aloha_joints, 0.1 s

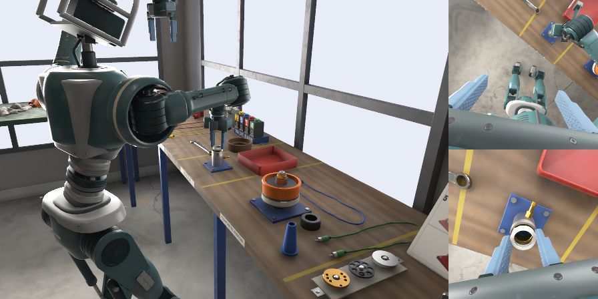R joints 94 9 -108 67 -79 75 -135, 538 -26 101, 0 1 -100, 19 -98 -1, 39. L joints 158 16 -129 71 -28 105 -140, 397 124 530, 0 0 -100, 0 -100 0, 110. Torso joints 440. Base. Camera -443 -896 568, 71 61 -35, 65 -76 0
[2.764, 0.280, -2.246, 1.235, -0.483, 1.840, -2.445, 1.00, 1.639, 0.156, -1.885, 1.167, -1.379, 1.315, -2.358, 0.35, 0.440, 0.000, 0.000, 0.000]

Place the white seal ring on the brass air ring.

[2.765, 0.282, -2.246, 1.240, -0.483, 1.836, -2.444, 1.00, 1.646, 0.153, -1.916, 1.175, -1.371, 1.288, -2.351, 0.32, 0.441, 0.000, 0.000, 0.000]
